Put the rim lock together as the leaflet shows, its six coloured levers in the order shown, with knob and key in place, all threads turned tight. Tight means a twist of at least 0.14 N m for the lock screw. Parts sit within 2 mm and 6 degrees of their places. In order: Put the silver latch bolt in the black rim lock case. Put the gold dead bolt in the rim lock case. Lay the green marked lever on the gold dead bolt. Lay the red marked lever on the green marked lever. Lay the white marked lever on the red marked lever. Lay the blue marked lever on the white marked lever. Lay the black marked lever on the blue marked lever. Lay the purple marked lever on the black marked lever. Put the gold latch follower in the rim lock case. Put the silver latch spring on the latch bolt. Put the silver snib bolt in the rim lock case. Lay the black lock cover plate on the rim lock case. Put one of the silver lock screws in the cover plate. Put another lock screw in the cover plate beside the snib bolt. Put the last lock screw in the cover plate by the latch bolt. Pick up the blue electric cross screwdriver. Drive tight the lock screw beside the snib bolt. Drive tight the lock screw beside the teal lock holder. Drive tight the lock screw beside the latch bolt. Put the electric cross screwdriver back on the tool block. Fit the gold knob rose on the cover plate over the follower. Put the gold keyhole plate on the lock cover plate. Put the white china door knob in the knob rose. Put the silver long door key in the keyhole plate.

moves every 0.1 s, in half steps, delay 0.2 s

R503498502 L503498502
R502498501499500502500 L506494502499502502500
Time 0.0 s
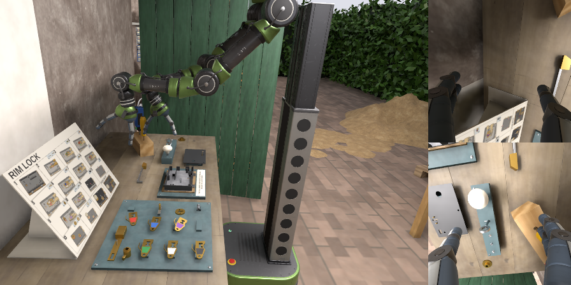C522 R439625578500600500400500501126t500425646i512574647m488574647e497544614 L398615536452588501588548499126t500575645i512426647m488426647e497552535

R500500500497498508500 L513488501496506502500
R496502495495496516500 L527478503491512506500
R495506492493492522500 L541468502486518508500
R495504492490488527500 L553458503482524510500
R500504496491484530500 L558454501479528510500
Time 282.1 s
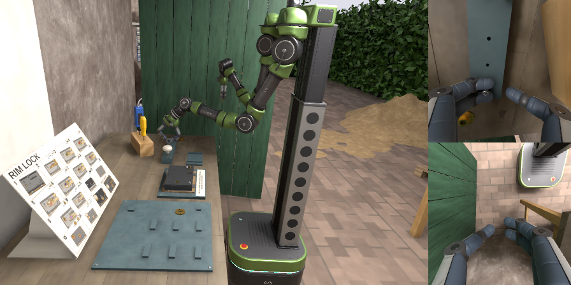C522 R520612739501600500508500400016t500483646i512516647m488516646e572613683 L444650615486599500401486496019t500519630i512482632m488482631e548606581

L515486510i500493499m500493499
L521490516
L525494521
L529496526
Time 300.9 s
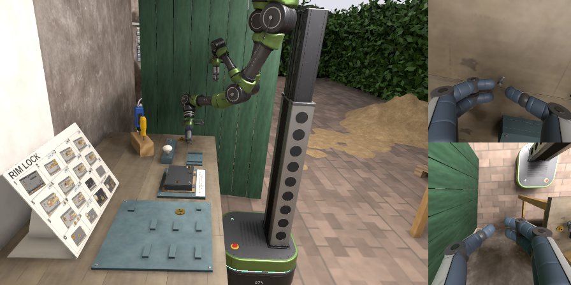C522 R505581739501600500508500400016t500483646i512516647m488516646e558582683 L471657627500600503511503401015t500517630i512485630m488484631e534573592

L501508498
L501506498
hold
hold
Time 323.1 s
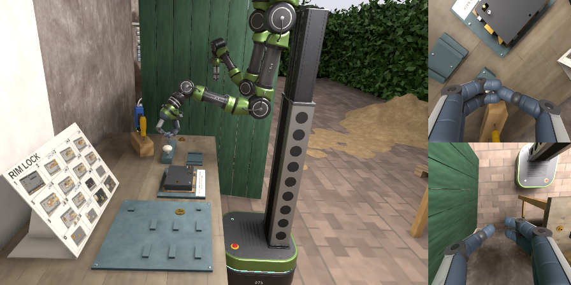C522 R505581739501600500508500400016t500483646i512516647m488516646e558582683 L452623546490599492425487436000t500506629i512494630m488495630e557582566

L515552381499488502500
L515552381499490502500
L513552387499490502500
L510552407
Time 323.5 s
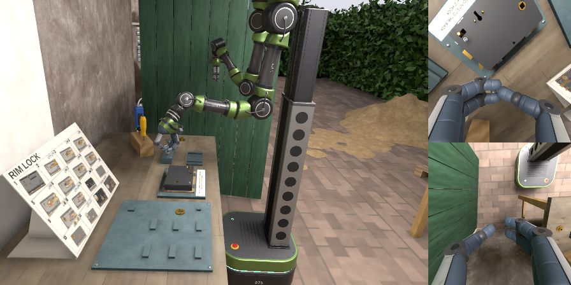C522 R505581739501600500508500400016t500483646i512516647m488516646e558582683 L454632525490599491429487431000t500506629i512494630m488495630e556582564

L507548431497494501500
L506540461
L505528482
L503514495
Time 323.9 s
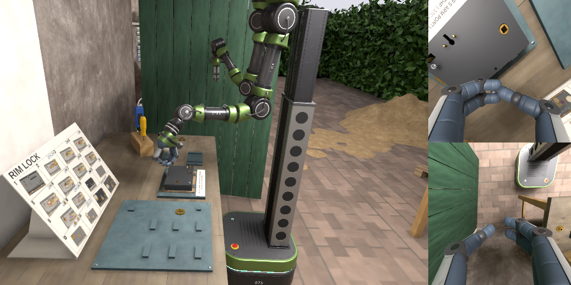C522 R505581738501600500508500400016t500483646i512516647m488516646e558582683 L456641512490599490432486428000t500506629i512494630m488495630e554582561

L503504499500500500500
L502500501
hold
hold
hold
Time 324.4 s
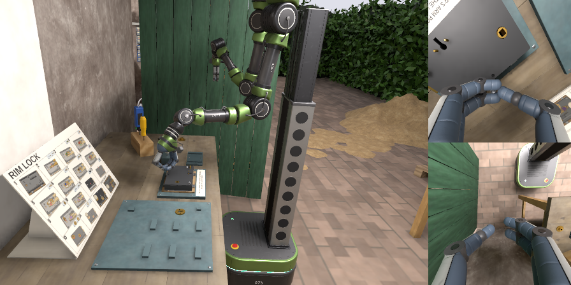C522 R505581738501600500508500400016t500483646i512516647m488516646e558582683 L456643511490599490432486428000t500506629i512494630m488495630e553582561

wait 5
L504500498
L505500496
L509502494
L511502490
L512504489
L512506489
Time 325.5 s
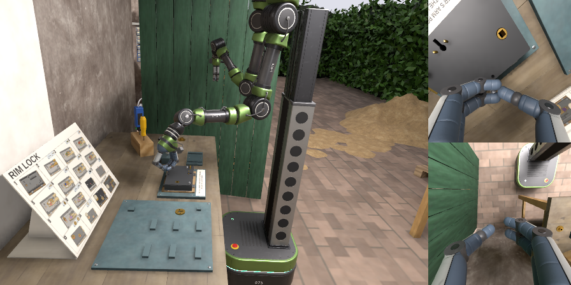C522 R505581739501600500508500400016t500483646i512516647m488516646e558582683 L456643510490599490432486428000t500506629i512494630m488495630e554582561

L511506490500498500500
L509506494
L506506499
L504506500
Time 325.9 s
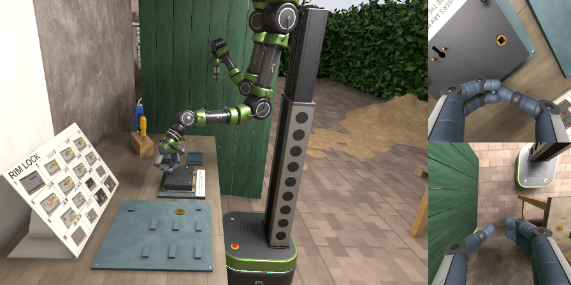C522 R505581739501600500508500400016t500483646i512516647m488516646e558582683 L458644508490599490432486428000t500506629i512494630m488495630e554582561

L503506499
L503506499
hold
L502502501
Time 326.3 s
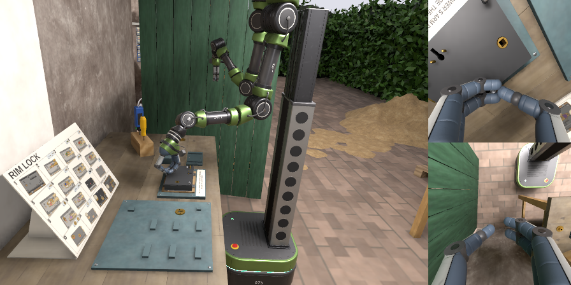C522 R505581739501600500508500400016t500483646i512516647m488516646e558582683 L458645508490599490432486428000t500506629i512494630m488495630e554582561

hold
hold
hold
hold
hold
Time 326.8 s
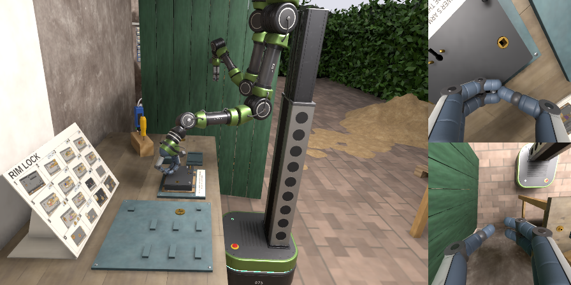C522 R505581739501600500508500400016t500483646i512516647m488516646e558582683 L458646508490599490432486428000t500506629i512494630m488495630e554582561

hold
L501502498
L501504498
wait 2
L502500501
hold
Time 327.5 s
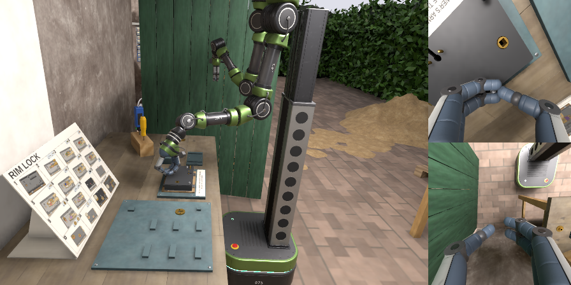C522 R505581739501600500508500400016t500483646i512516647m488516646e558582683 L458647508490599490432486428000t500506629i512494630m488495630e554582561

hold
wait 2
L502500501
hold
hold
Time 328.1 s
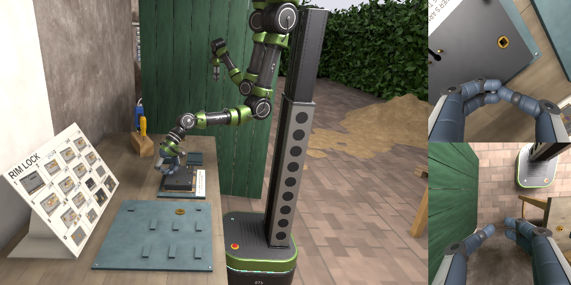C522 R505581739501600500508500400016t500483646i512516647m488516646e558582683 L458647508490599490432486428000t500506629i512494630m488495630e554582561

hold
hold
hold
L501500498
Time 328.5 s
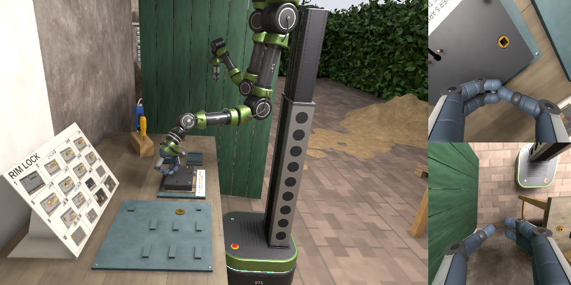C522 R505581739501600500508500400016t500483646i512516647m488516646e558582683 L458647508490599490432486428000t500506629i512494630m488495630e554582561

hold
hold
L502500501
hold
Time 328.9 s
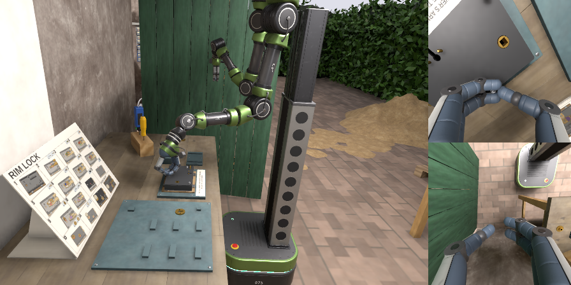C522 R505581739501600500508500400016t500483646i512516647m488516646e558582683 L458647508490599490432486428000t500506629i512494630m488495630e554582561

hold
hold
hold
L500500500
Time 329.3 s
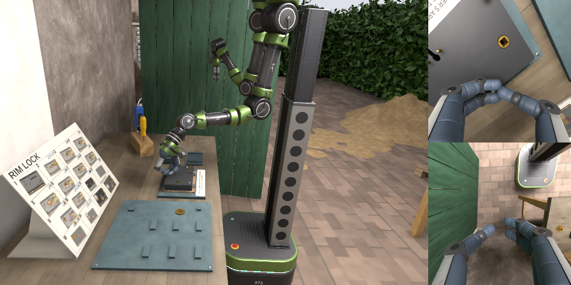C522 R505581738501600500508500400016t500483646i512516647m488516646e558582683 L458647508490599490432486428000t500506629i512494630m488495630e554582561

hold
hold
L502500501
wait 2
L502498501
L502496501
L500494500
L500490500
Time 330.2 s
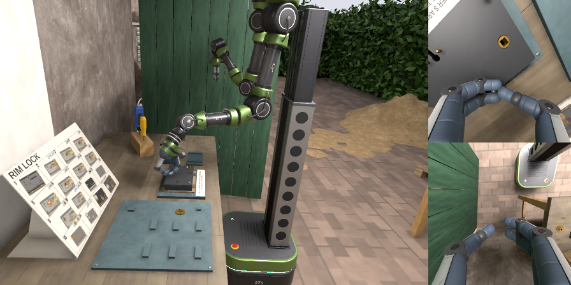C522 R505581738501600500508500400016t500483646i512516647m488516646e558582683 L458647508490599490432486428000t500506629i512494630m488495630e554582561

L499488502
L497484505
L494484510
L490482512
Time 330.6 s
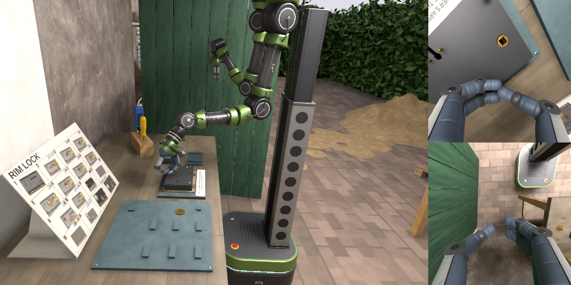C522 R505581739501600500508500400016t500483646i512516647m488516646e558582683 L458646509490599490432486428000t500506629i512494630m488495630e554582561

L488486511
L492490509
L497494505
hold
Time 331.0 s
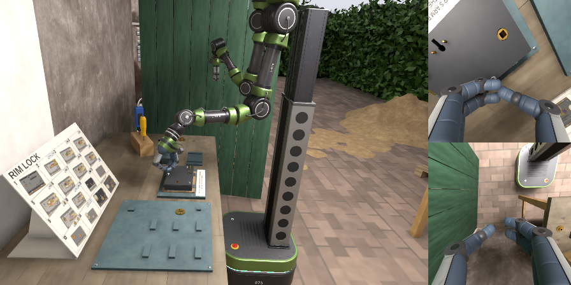C522 R505581739501600500508500400016t500483646i512516647m488516646e558582683 L456643511490599490433486428000t500506629i512494630m488495630e553582561

hold
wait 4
L500472500
L502448501
L502450501
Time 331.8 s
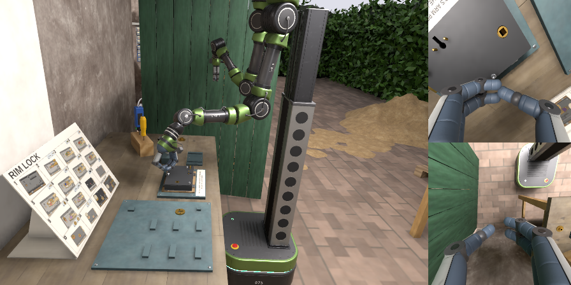C522 R505581739501600500508500400016t500483646i512516647m488516646e558582683 L456643511490599490432486428000t500506629i512494630m488495630e553582561

hold
L503490499
hold
hold
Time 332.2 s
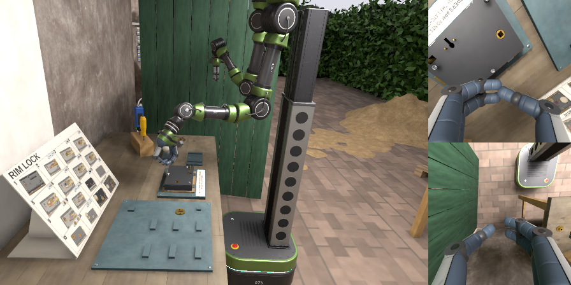C522 R505581739501600500508500400016t500483646i512516647m488516646e558582683 L456636511490599490432486428000t500506629i512494630m488495630e553582561

hold
Lt500502503i500498503m500498503
Lt500517513i500484513m500484513
Lt500541520i500459519m500459519
Lt500560514i500441514m500440514
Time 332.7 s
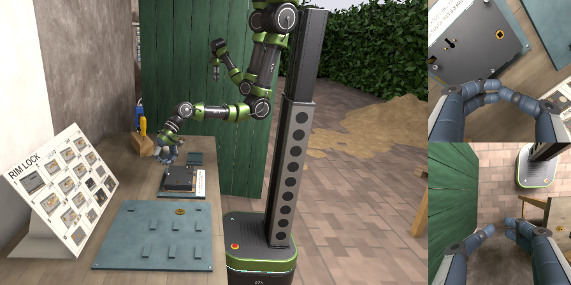C522 R505581739501600500508500400016t500483646i512516647m488516646e558582683 L456636511490599490432486428001t500509633i512491634m488492634e553582561

Lt500553504i500447504m500447505
Lt500533497m500467497
Lt500514496m500486496
hold
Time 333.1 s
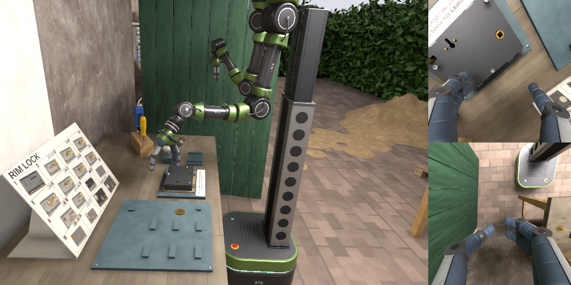C522 R505581739501600500508500400016t500483646i512516647m488516646e558582683 L456636511490599490432486428122t500570647i512431648m488431649e553582561

Lt500502499i500498499
L498496506t500492500i500508500m500508500
L492492516500502500500t500487500i500511500m500512500
L482482536500504500500i500511500m500512500
L471470560501506498500t500489500i500510500m500511500
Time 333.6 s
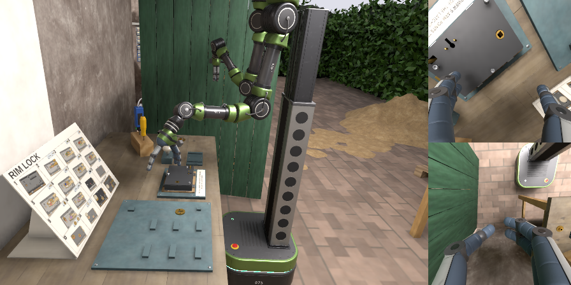C522 R505581739501600500508500400016t500483646i512516647m488516646e558582683 L455636512490599490432486428122t500570646i512431647m488431647e553582561

L460460581502508497500t500488500i500510500m500511500
L454454594502508497500t500488500i500511500m500511500
L452452597502508497500t500489500i500510500m500511500
L451452599504508498500t500489500i500511500m500511500
